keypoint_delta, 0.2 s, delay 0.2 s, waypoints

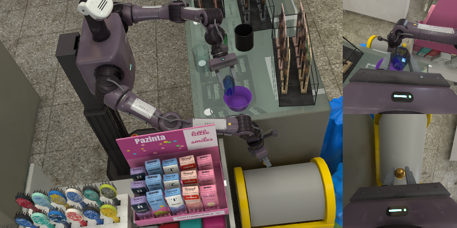R 144 1637 885, 32 92 -20, 17 -27 -95, 28. L 13 1314 1074, 18 64 -75, -97 -1 -25, 44. Camera 2503, -14 80 58, 99 17 0

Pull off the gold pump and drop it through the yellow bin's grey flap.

R500511498504493474494508528 L500500500509499502490499497
